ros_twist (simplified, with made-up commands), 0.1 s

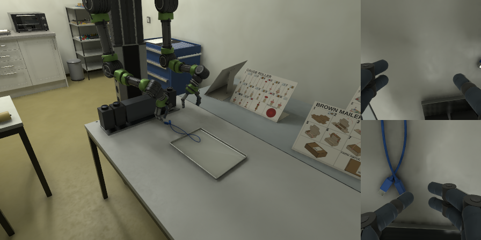R 432 -2 794, 0 -1 -100, 30 -96 0, 19, tips 0 -19 145, 12 18 147, -12 17 146. L 425 220 829, 0 0 -100, -14 -99 0, 90, tips 0 54 145, 12 -53 146, -12 -53 147. Base. Camera 1477 -537 1479, -72 46 -51, 53 85 3

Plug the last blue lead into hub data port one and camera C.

right_twist: {linear: {x: -0.049, y: 0.071, z: -0.049}, angular: {x: -0.01, y: 0.02, z: 0.62}}
right_gripper: {position: 0.020}
right_thumb: {thumb_x: 0.000, thumb_y: 0.000, thumb_z: 0.000}
right_index: {index_x: 0.000, index_y: 0.000, index_z: 0.000}
right_middle: {middle_x: 0.000, middle_y: 0.000, middle_z: 0.000}
left_twist: {linear: {x: -0.004, y: 0.008, z: -0.007}, angular: {x: -0.03, y: 0.04, z: -0.03}}
left_gripper: {position: 0.067}
left_thumb: {thumb_x: 0.000, thumb_y: -0.035, thumb_z: 0.000}
left_index: {index_x: 0.000, index_y: 0.032, index_z: 0.000}
left_middle: {middle_x: 0.000, middle_y: 0.032, middle_z: 0.000}
cmd_vel: {linear: {x: 0.000, y: 0.000}, angular: {z: 0.00}}
